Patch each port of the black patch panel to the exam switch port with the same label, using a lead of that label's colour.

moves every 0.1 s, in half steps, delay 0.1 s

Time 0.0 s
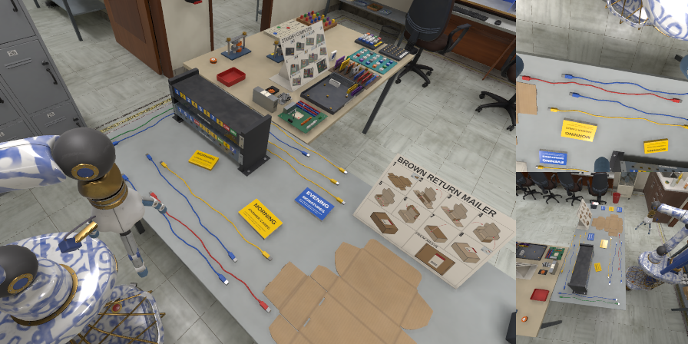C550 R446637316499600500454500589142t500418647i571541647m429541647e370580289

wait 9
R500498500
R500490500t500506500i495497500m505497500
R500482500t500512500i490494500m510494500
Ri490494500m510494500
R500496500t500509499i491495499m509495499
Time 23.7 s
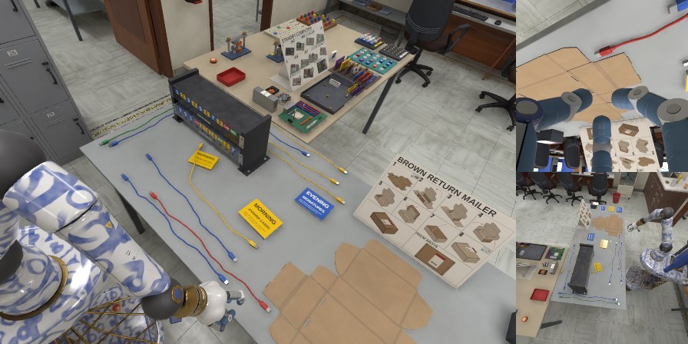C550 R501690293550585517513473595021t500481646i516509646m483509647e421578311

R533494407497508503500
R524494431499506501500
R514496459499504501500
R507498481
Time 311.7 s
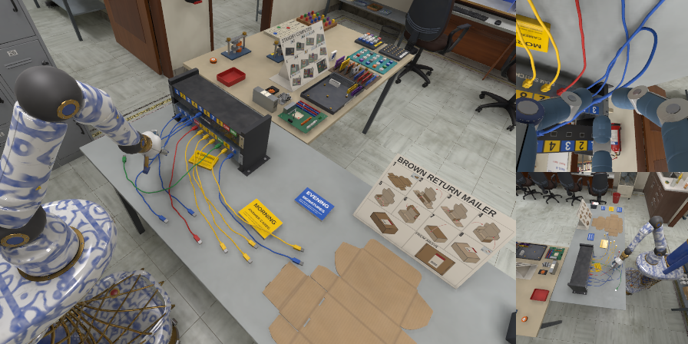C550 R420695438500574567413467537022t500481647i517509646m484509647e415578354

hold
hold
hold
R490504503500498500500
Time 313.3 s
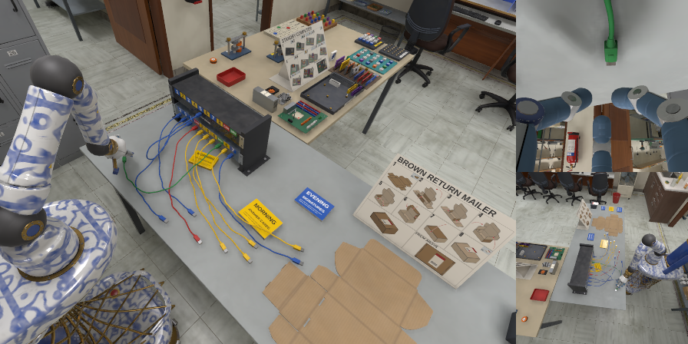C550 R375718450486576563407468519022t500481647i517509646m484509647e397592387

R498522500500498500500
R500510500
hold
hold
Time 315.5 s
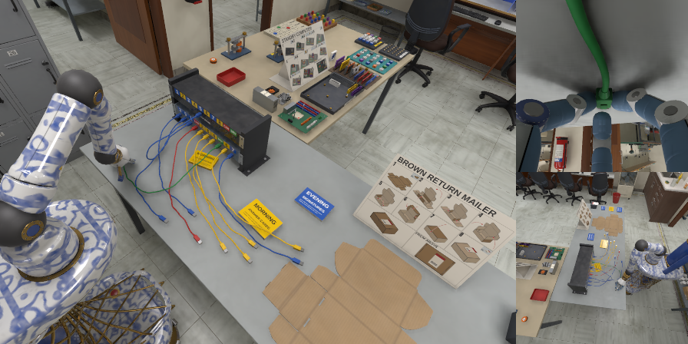C550 R373731452482576562406468513014t500486645i514510646m488507647e400605396

Rm505498500
Rm505498500
Rm505497499
Rt500503499i493494497m508496495
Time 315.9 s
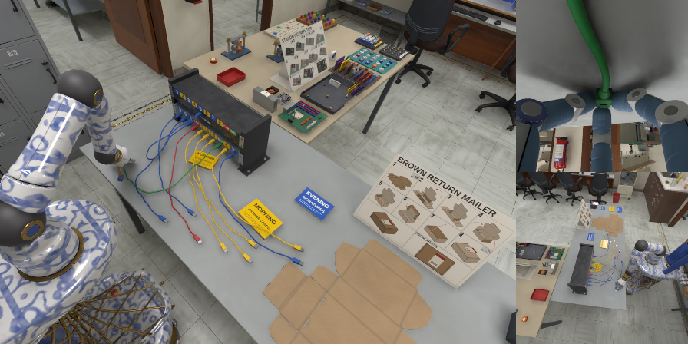C550 R373731452482576562406468513010t500485645i514510646m493504648e400605396

Rt500507497i489492494m511494492
Rt500503499i494495497m506497496
R500494498t500503499
R500482498t500504498i494495496m505497497
R500470500t500506498i493494496
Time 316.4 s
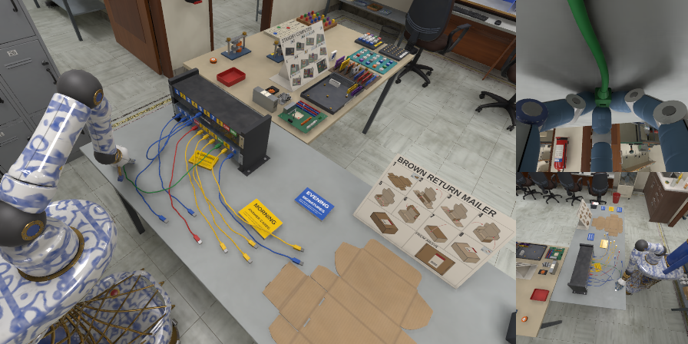C550 R373731452482577562406468513007t500486645i513508646m495503645e400605396

R500464500t500507497i492494495m506496496
R500464500t500508496i491493495m507495495
R500468500i490492494m508495494
R500480500t500509496i489492494m509494494
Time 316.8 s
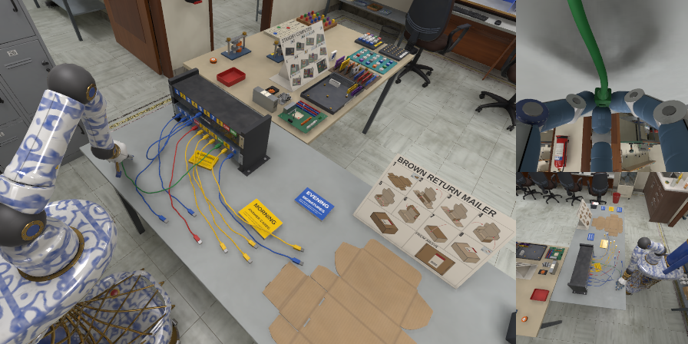C550 R373724452482577562406468513007t500486645i512508645m495502645e399599392

Rt500510495i488491493m510494493
hold
hold
hold
hold
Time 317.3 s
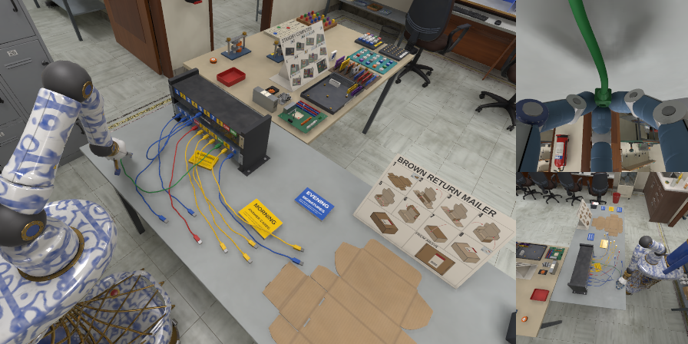C550 R373721452482577562406468513006t500486645i512508645m495502645e399597390

hold
R504488499500504500500
R510474497500508500500i489490493m509493494
R530460490502514500500
R551452483502522500500
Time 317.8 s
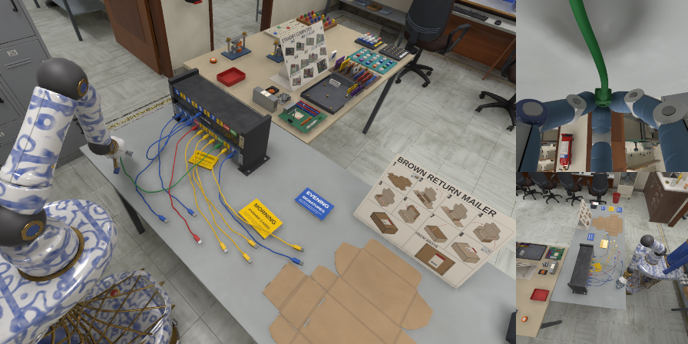C550 R374718452485576563407468517006t500486645i512508645m495502645e398594389

R571452469502526498500
R587454457502528498500t501512493i487489491m510493492
R599454457502530498500t501514493i485488490m512491491
R604456466502530498500t501515492i483486488m514490489
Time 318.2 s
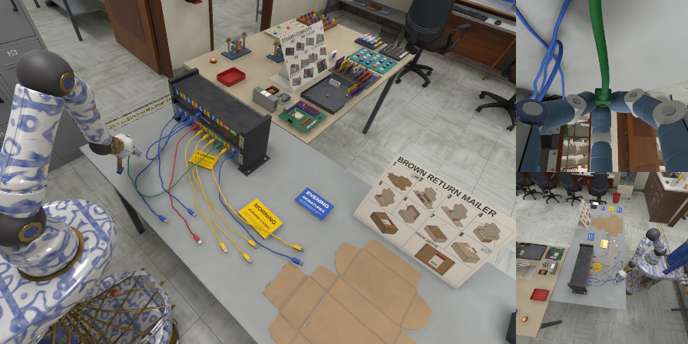C550 R392707444498575566412468535006t500487645i512508645m495502645e399584378

R605456488502528498500
R608454505502528498500t501513493i486488491m511492492
R610452509502530498500t501511494i489489492m508493494
R608450505502530498500t501510495i490489493m507494495
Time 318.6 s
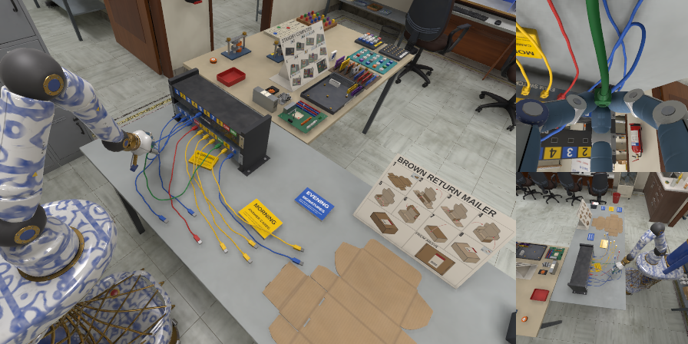C550 R415697443513574566421468552005t500487645i512508645m495502645e402578367

R609450497502530498500t501510495
R611452487503530496500
R613456483503532496500
R614462481502532498500t501512494i489489492m508493494
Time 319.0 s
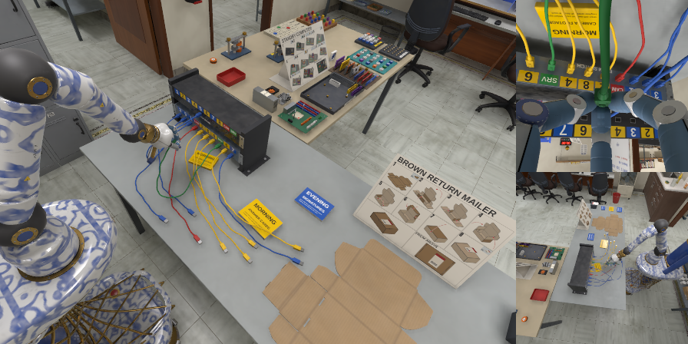C550 R439687441528573562434468568006t500486645i512508645m495502645e402575360

R616468482503532496500t501514493i487487491m510492493
R613476483503530496500t501512493i489489492m508494494
R606490492501526496500t501513493i487487491m510493493
R596506503500520498500t501515491i485486489m512491491
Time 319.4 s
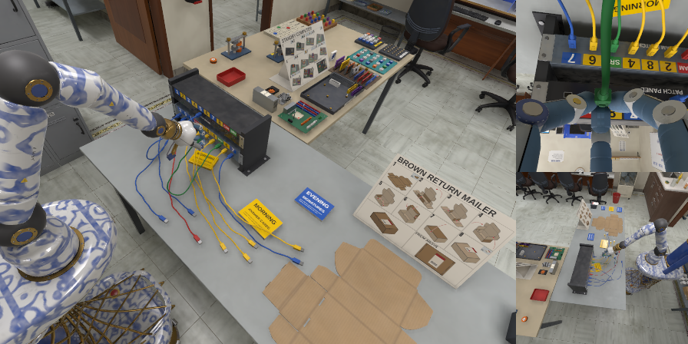C550 R465681437543571555451467581006t500486645i512508645m495501645e404575359

R574522522500512498500t501516491i484485488m513491490
R556534534500508498500t501516491
R539534538t501516491
R530528532
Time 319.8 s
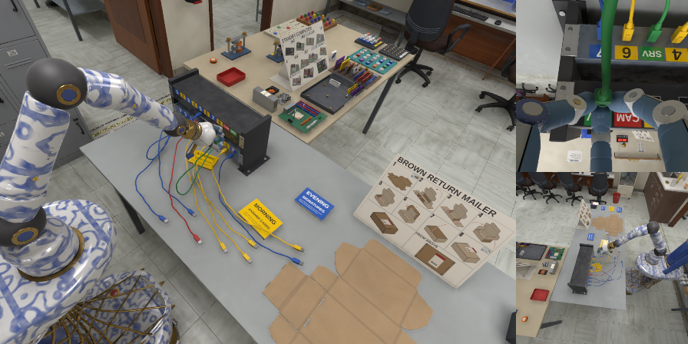C550 R480686442548571551458468585005t500487645i512508645m496501645e410582367

R519516523
R510506514t501513493i487487491m509493494
R503502506t501511494i490488492m505495496
Rt501512494i490488493
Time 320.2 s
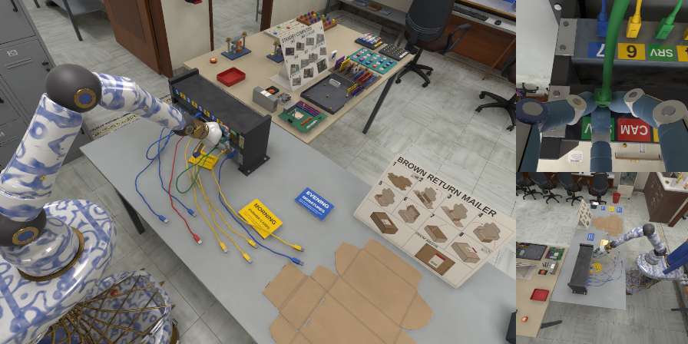C550 R484689447548571551458468585005t500487645i512508645m495501645e414587372

Rt501512493
Rt501512493
hold
hold
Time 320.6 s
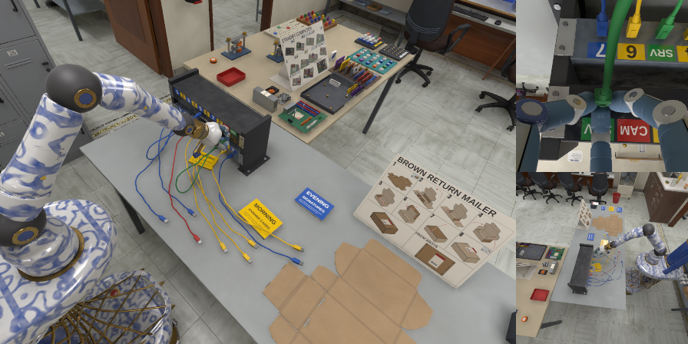C550 R484689447549571551458468585006t500486645i512508645m495501645e414587372

Rt501512494i489488492m505496497
hold
hold
R506500503502498500500
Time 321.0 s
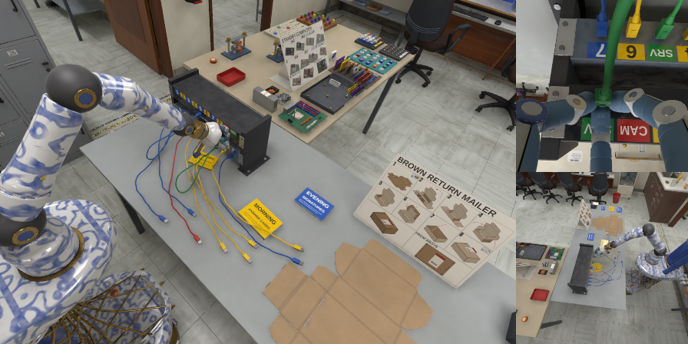C550 R484689447549571551457468585006t500486645i512508645m495501645e414587372

R511500506504498499500
R515500508506498499500
R515500510506498499500
R515500510
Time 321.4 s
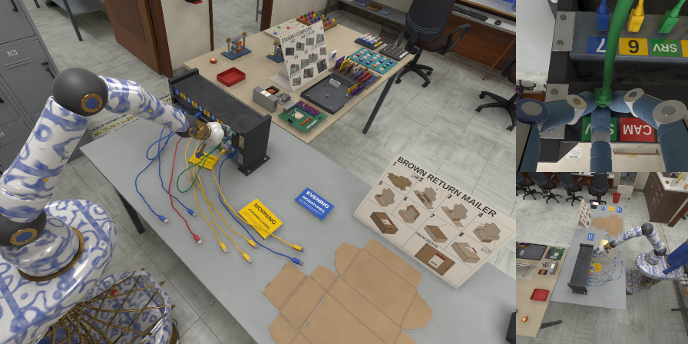C550 R487689448548569554456465583006t500486645i512508645m495501646e417589371

R511500510t501513493i489487492m504496497
R507500509
R509500509t501514492i487486490m505495496
Rt501516491i485485488m507494494
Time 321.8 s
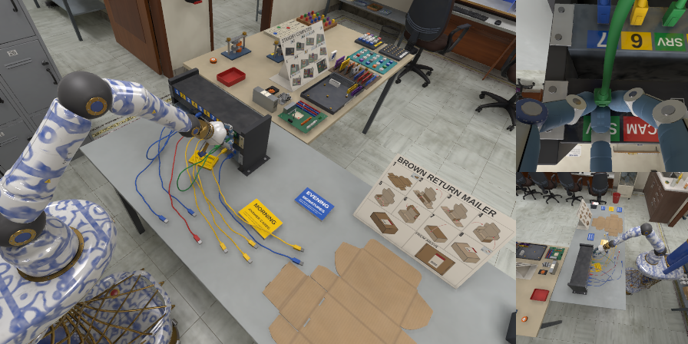C550 R489689450548568555456465583006t500486645i513507645m496501645e419590371

Rt501517490i483484487m509493493
Rt501517491
Rt501516491m509493494
Rt501512494i487489491m506495496
R500502500t500504498i495496498m502498499
R498502498t500499500i501500500m499500500
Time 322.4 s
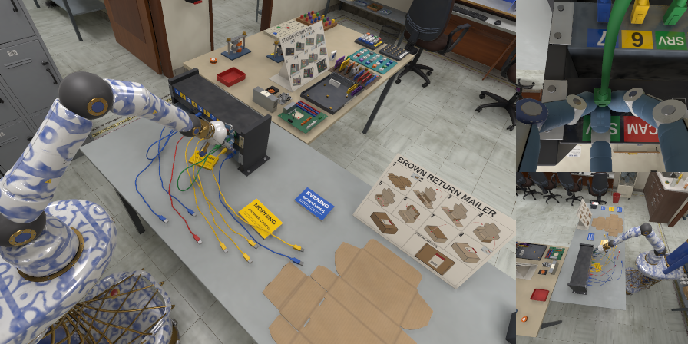C550 R489689450548568555456465583005t500486645i513507645m496501645e419591371

R498500498t500499500i501500500m499501500
R497500495t500498500i502500500m498501500
R489500488
R484500484
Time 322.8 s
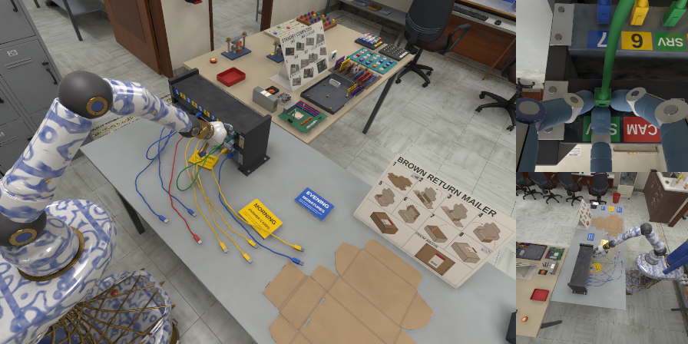C550 R488689450548568555456465582010t500484645i514509646m494502646e419590371

R484502484i501500499
R487504488e499494490
R493502493i500500499m500500499
Rt500502500i499499500
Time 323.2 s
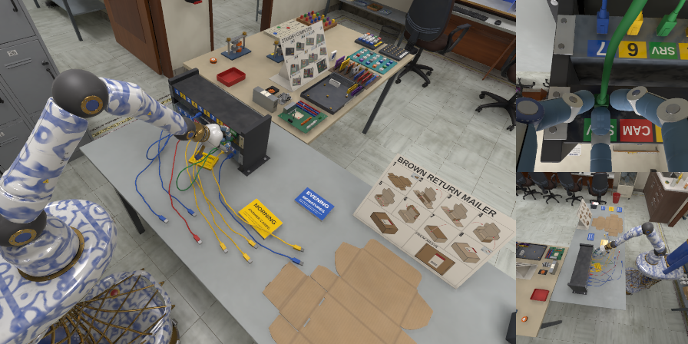C550 R485690447548568555456465582012t500483645i515508645m492503646e418588369

Rt500503499
hold
Rt500499502i500501502m498503502
Rt500500502i498500501
Rt500501502i498499501
Rt500504500i496498500
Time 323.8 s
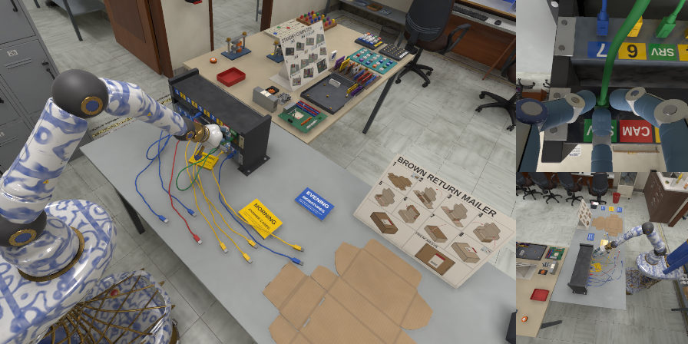C550 R485690446548568555456465582011t500485646i514508646m491505646e418588369

Rt500504500i496498500
Rt500505500i496498500
Rt500500501i496497500
Rt500505497i493496496m507496496
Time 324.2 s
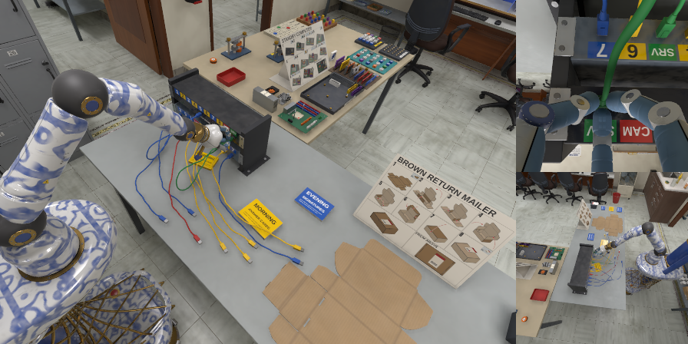C550 R485690446548568555456465582007t500489647i511507647m491505647e418588369

Rt500516490i480488485m521488485
Rt500527482i468481472m532481472
Rt500522486i473484478m526485479
R505502505t500518489i476486481m521487483
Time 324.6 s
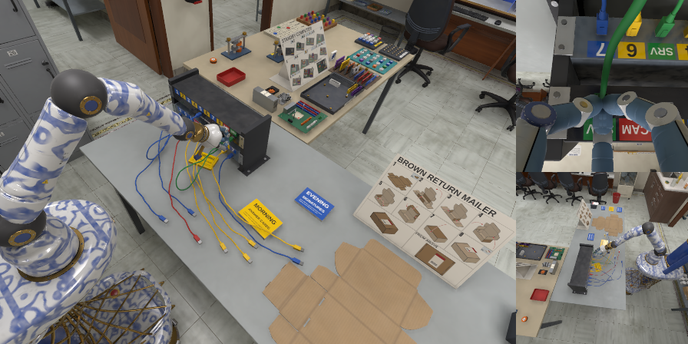C550 R485689446548568555456465582000t500492645i507504645m498502643e418588369

R509502509t500519488m521487482
R512502514i475485479m522487481
R513502520t500499500i498499499m499500501
R517504523t500510494i484491490m512493492
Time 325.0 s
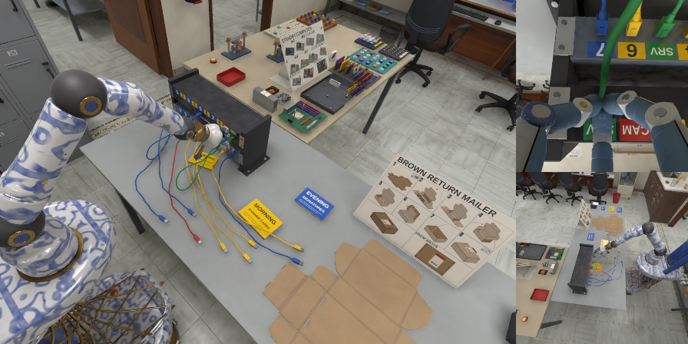C550 R485689446548569555456465583000t500492645i508504645m497502643e418588369

R519504525t500519488i475487481m520488483
Rt500516492i479490486m517490487
Rt500512494i484493490m511494492
Rt500507497i489496494m506497496
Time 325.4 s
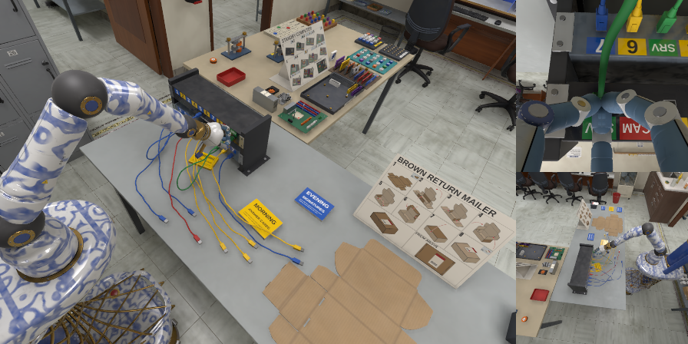C550 R486689448548569554456465583000t500491645i508503645m498501643e418589370

Rt500503500i494499498m501500500
hold
hold
Rt500503499
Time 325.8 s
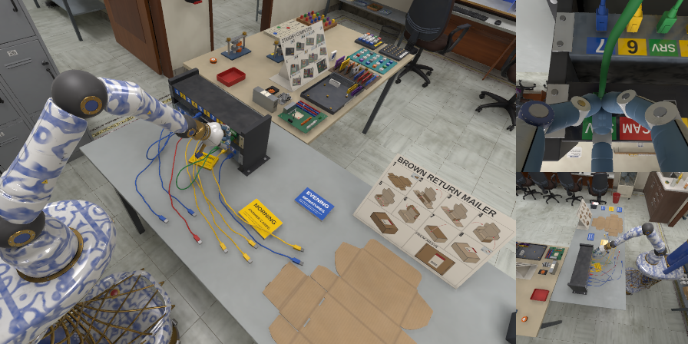C550 R486689448548569554457465583000t500491645i509503646m496503644e418589370

hold
R508506513t500499500i497500499m499500500
R503504506t500495501i503504500m492504501
R493502495t500491502i507506501m488507502
R480496481500502500500t500491502i508507501
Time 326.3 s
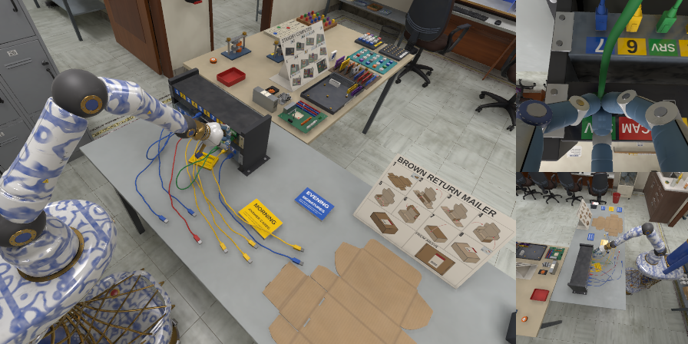C550 R485689448548568555456465583003t500489644i509505645m493504645e418589370

R468484467500508500500t500491502i507504501
R461472460500516500500t500497501i503502501
R458464456498526502500
R456460452497536504500t500501500
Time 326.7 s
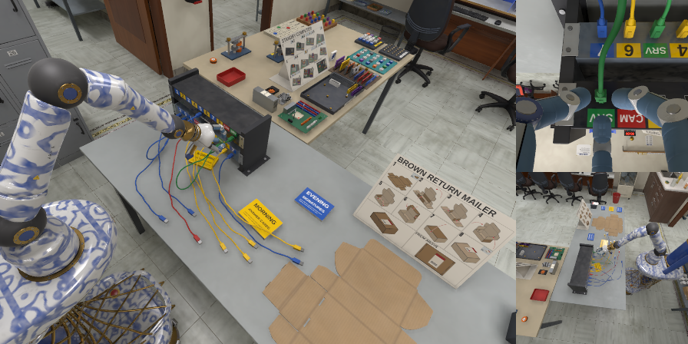C550 R479685440553569550464465586022t500480647i516510647m484509646e410583369

R458474440497544504500
R464494424497550504500
R474520410499556504500
R480542398499560504500
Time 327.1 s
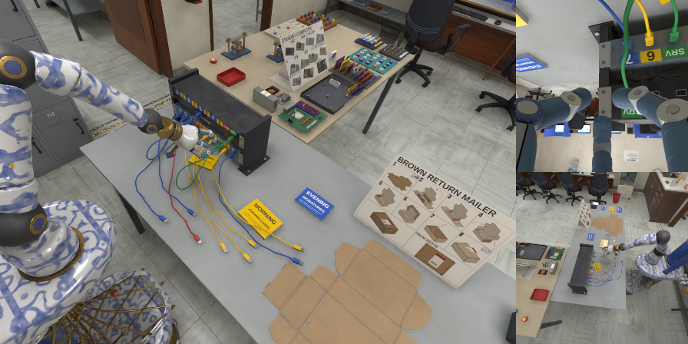C550 R471682425564571530494465594022t500480647i516510647m484510646e384579375

R485556391497562504500
R485560391497562504500
R487562389499562504500
R487562387499562504500e439622576
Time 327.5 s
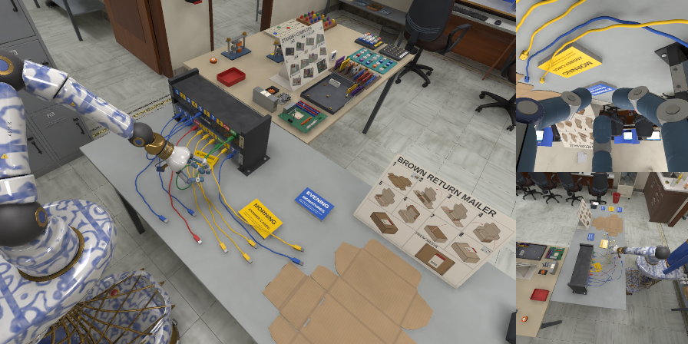C550 R467694401568573500537466587022t500480647i516510647m484510646e365592390

R487562389499562504500e456626569
R488560397499558504500e482612554
R489562402501558504500
R491564416501554504500
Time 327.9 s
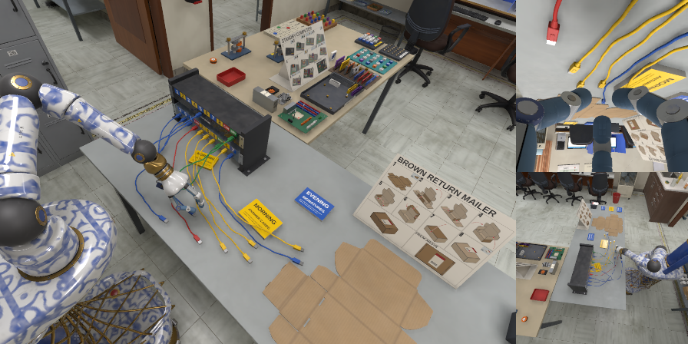C550 R464707377560575471571467562022t500480647i516510647m484510646e358615403

R494564441502546502500
R498560467502536502500
R498544486500524502500
R498528498500514502500
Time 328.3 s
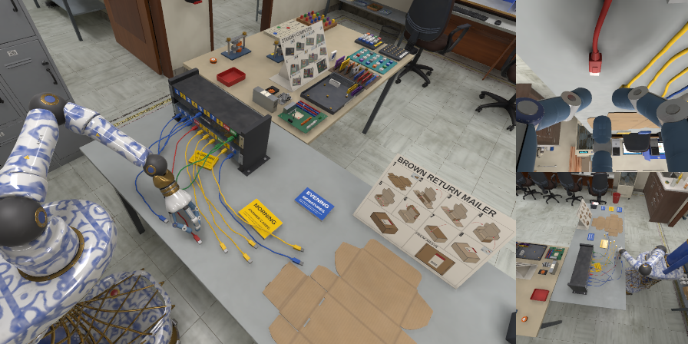C550 R463720365547576455588467536022t500480647i516510647m484510646e362634410

R500512502
hold
R500500500
hold
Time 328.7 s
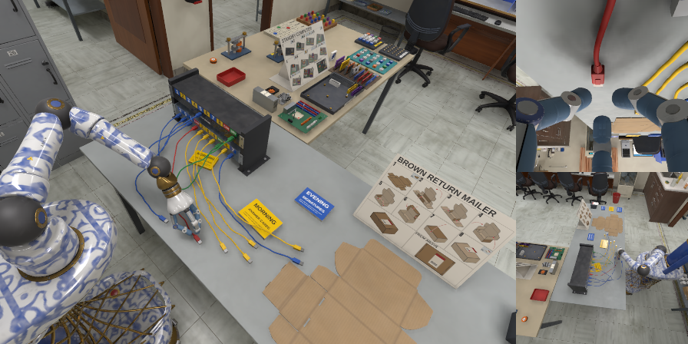C550 R463722365544576453589468532022t500480647i516510647m484510646e364639411

R502500500
R505506495
R508514487e516508502
R510522483e524508503
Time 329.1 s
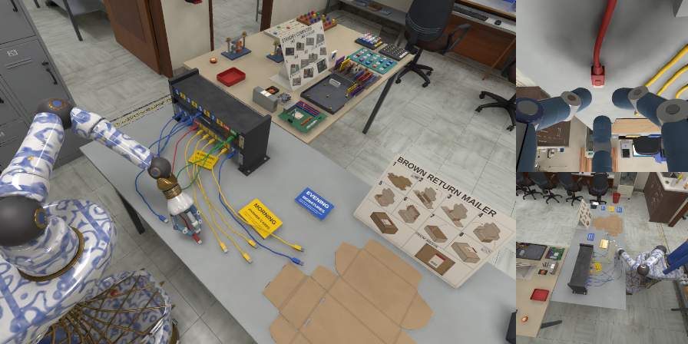C550 R463724364545576453589468532022t500480647i516510647m484510646e364638411

R510526483502502500500e526510504
R508526489e520512503
R503524494
R500518500
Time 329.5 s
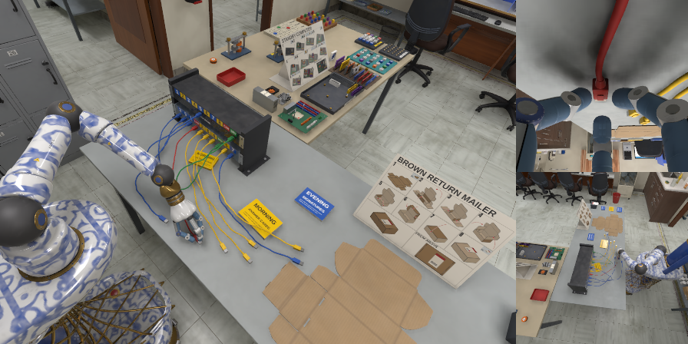C550 R465729361544577453589468531022t500480647i516510647m484510646e369641411

R500512500
hold
Rt500503501i496496500m504498500
hold
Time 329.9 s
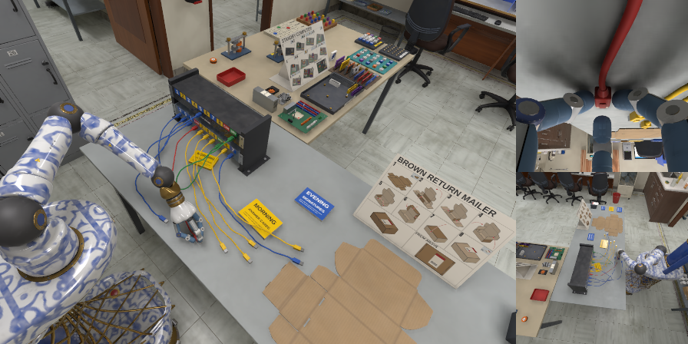C550 R465730361544577453589468531019t500484645i515511647m484510646e370642412

Ri496496500m504498500
Rt500496501i502499500m504497500
Rm504497500
Rm504497500
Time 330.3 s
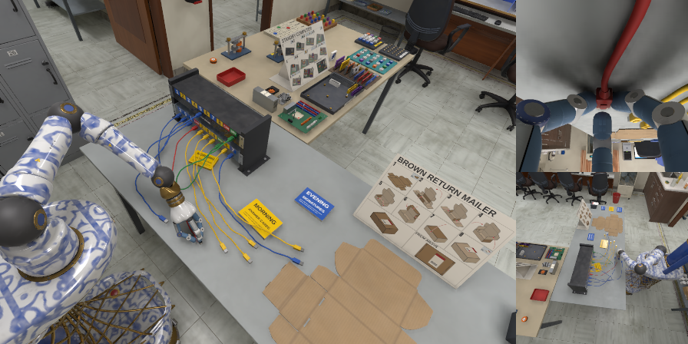C550 R465731361544577453589468531013t500486646i513510647m488507647e370642412

Rm504498500
Rm504498500
Rm504498500
Rt500500501i497496499m504498498
Rt500506497i489491493m511494492
Rt500512494i481487488m518490486
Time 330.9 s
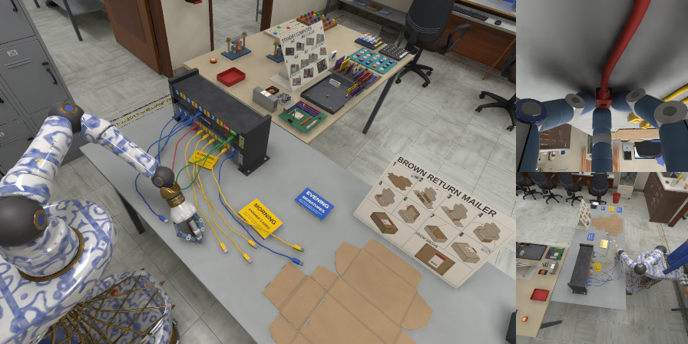C550 R465731361544577453589468531010t500486645i513510647m493504647e370642412

R502498500t500514492i480487486m519489485
R500488500t500513493i481487487m517490487
R500474500t500511495i485489491m514492491
R500466500t500508496i489491493m510494493
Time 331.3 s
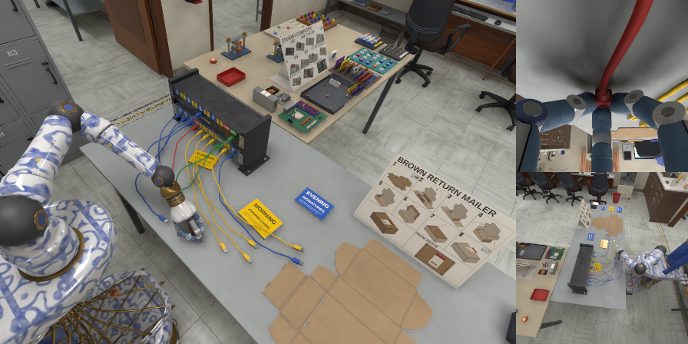C550 R465729361544577454589468531005t500487644i511508645m495503645e370641412

R500464500
R500466500t500509496i489490493m510494493
R500474498
hold
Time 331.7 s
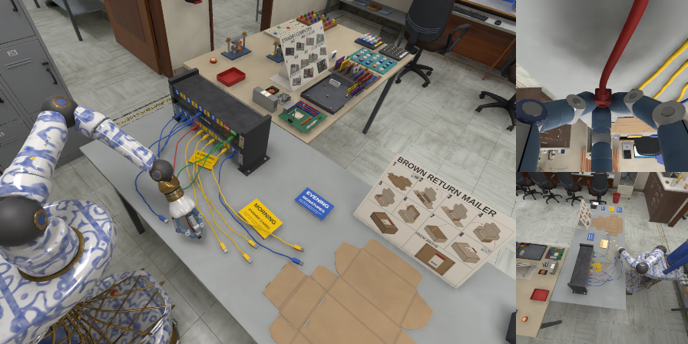C550 R465722361544577454589468531006t500486645i511508645m495502645e368636411

R500496500
hold
R500500500
R500496502500496500500
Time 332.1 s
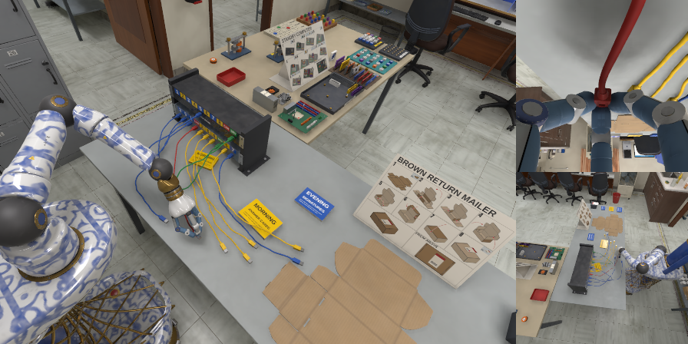C550 R465721361544577454589468531006t500486645i511508645m495502645e368635411

R501484504500490500500
R500470514498480500500e485464492
R500456532498468500500t500510495i489490493m509495494e476444485
R498448558498456500500e469424476
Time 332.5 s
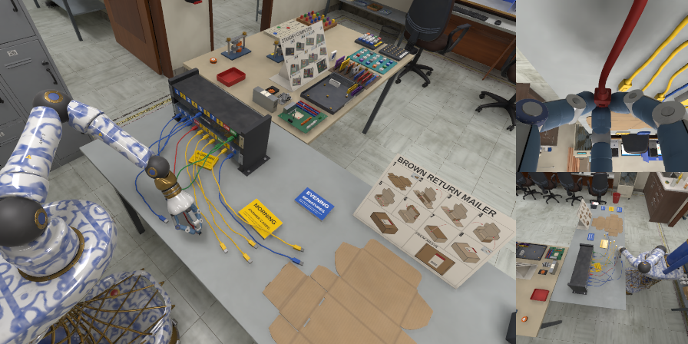C550 R465716364549577458585468542006t500486645i511508645m495502645e366631410

R499448579496448497500e472412466
R501448593496442497500e483404459
R501450597498442498500t500512494i489489492m510494493e501400452
R501448595498444498500t500513493i487487491m512493492e520394440
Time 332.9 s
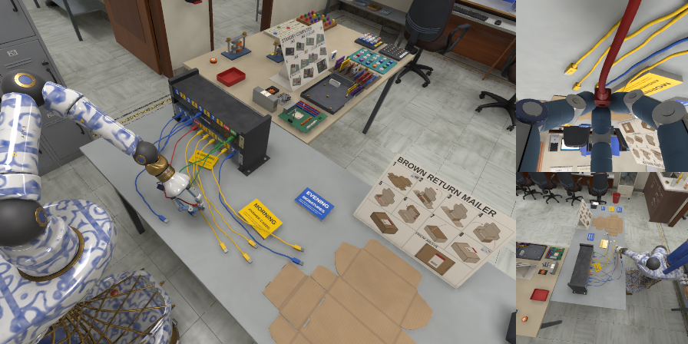C550 R466705382562576479562469572006t500486645i511508645m495502645e361612403

R501446593498444498500t500515492i485486489m514491490
R503442593498444498500t500515491i484486488
R503440595499442496500
R503444597501442496500
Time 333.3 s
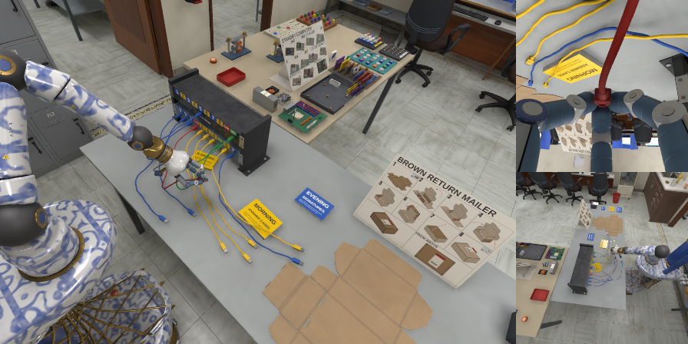C550 R466693404566574505526470592005t500487645i511508645m495502645e367591389

R504448602500440498500
R504456602500440498500
R504462604501442496500
R509474596503450496500
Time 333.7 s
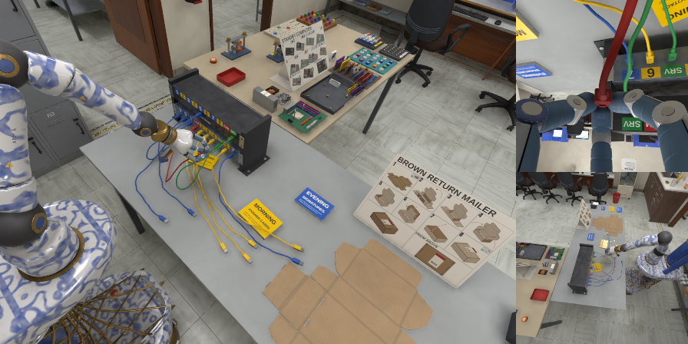C550 R467683427560573533484470594005t500487644i511508645m495502645e381579375

R517492585502462500500
R524512572502474500500
R532532559502484500500
R534540547i484485488
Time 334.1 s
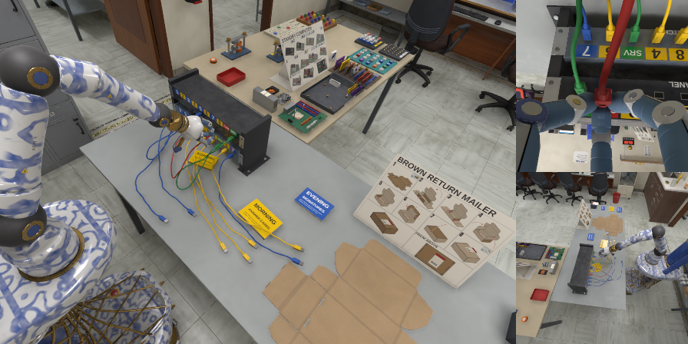C550 R471682445551572548460471587005t500487644i511508645m495502645e396579372

R534536535
R523526523500500502500
R514516514
R507508507t501513493i487486491m510493493
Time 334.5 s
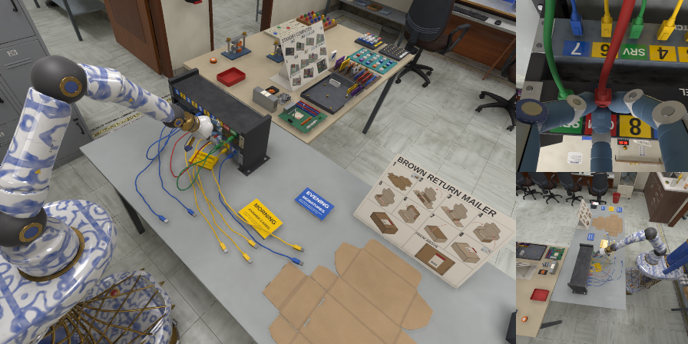C550 R477688452549572549458470586005t500487644i511508645m495502645e405587378

Rt501511495i490488493m506495496
Rt501511494
Rt501511494
Rt501512494
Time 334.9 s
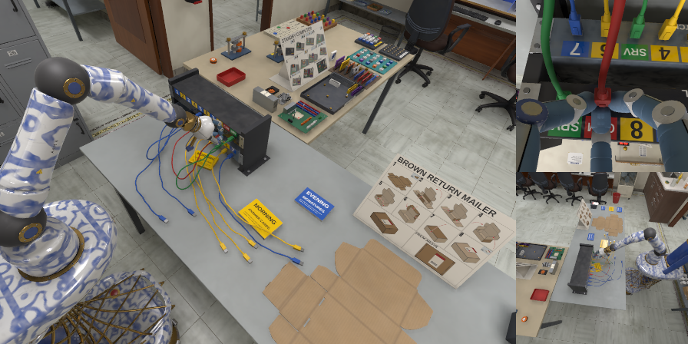C550 R477689453549572549459470586006t500486645i512508646m495502645e406588378

hold
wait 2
R505500505502500502500
R511502510505500505500
R514502512505498505500t501512493m505496496
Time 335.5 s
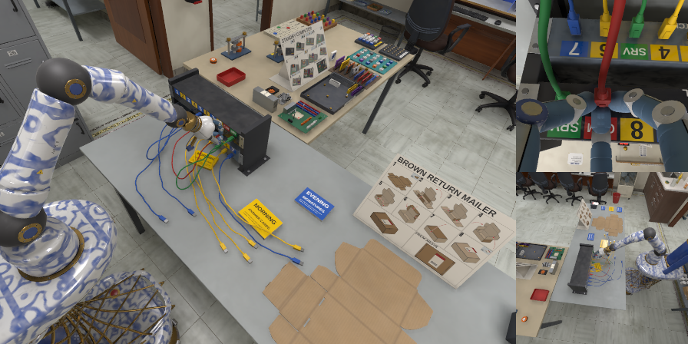C550 R478689454548572550459469586006t500486645i512508646m495502645e406588378

R516500514506498503500
R514500514
R511500512
R509500509
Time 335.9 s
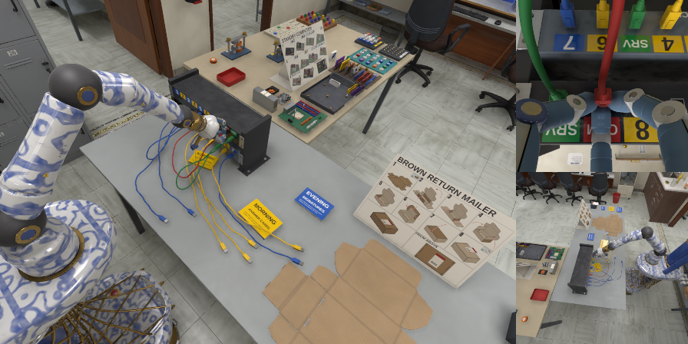C550 R481689456547571552459465584006t500487644i512508646m495502645e412590377

R509500509t501513493i487486490m506495496
Rt501515492i485485489m508494495
Rt501517491i483484487m510493493
Rt501517491
